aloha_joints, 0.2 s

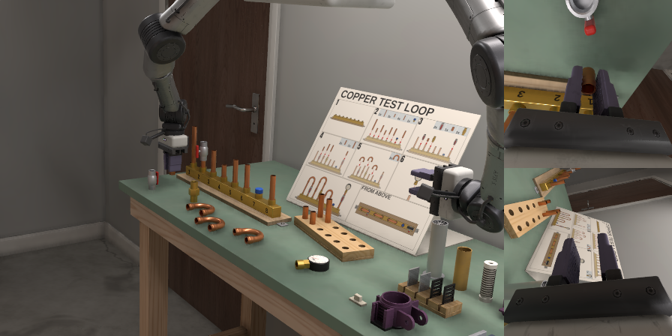R joints -30 53 -34 94 146 -67 -55, 104 -245 233, 0 100 -1, 0 1 100, 27. L joints -37 33 23 60 -122 48 132, 19 641 58, 0 0 -100, 0 100 0, 18. Torso joints 723. Base. Camera -902 -1077 586, 56 79 -26, 82 -57 5
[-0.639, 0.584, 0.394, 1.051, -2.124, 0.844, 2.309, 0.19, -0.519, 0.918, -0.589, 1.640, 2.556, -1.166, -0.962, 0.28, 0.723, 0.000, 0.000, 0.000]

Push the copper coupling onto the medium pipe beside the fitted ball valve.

[-0.794, 0.601, 0.457, 1.308, -2.145, 0.927, 2.462, 0.00, -0.519, 0.918, -0.588, 1.640, 2.556, -1.165, -0.962, 0.28, 0.723, 0.000, 0.000, 0.000]
